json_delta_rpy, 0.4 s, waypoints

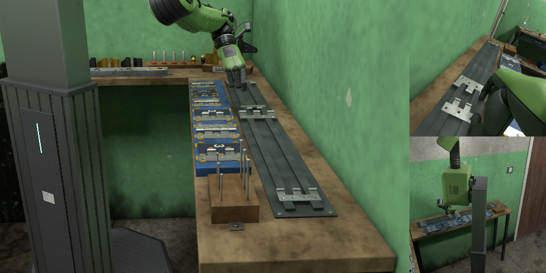R 224 -437 61, 13 -20 -97, -84 -55 0, 15, tips 17 26 106, 17 69 108, 6 43 74, -10 40 66. Base. Camera -904 -942 406, 81 46 -37, 49 -87 0

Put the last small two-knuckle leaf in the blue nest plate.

{"arm": {"position": {"x": -1.4, "y": -0.5, "z": -0.1}, "rotation": {"roll": 0.0, "pitch": 0.0, "yaw": -0.5}, "thumb": {"thumb_x": 0.5, "thumb_y": -0.1, "thumb_z": 0.8}, "index": {"index_x": 0.0, "index_y": 0.1, "index_z": 0.1}, "middle": {"middle_x": 0.0, "middle_y": 0.0, "middle_z": 0.1}, "ring": {"ring_x": 0.0, "ring_y": 0.0, "ring_z": 0.1}}, "base": {"forward": 0.0, "left": 0.0, "turn_left": 0.7}}
